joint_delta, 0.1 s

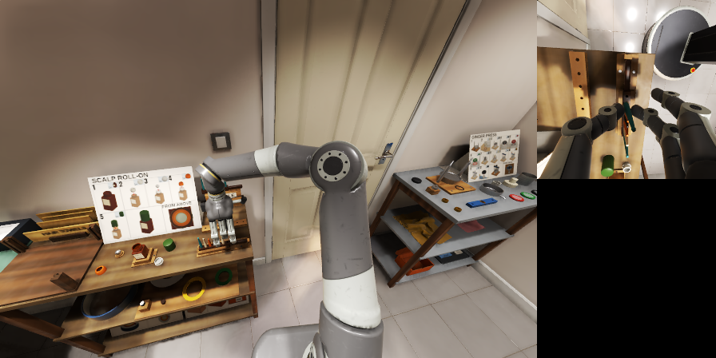R joints 13 40 63 98 -58 83 -151, 497 290 107, -9 -2 -100, -99 -13 9, 9, tips 0 -15 176, 30 50 184, 0 17 179, -30 52 184. Torso joints 678. Base. Camera 25 150 721, 79 -7 -61, -8 -100 0

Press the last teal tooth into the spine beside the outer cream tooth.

R496511494517499475521498t500500500i500500500m500499499r500500500 B500500500
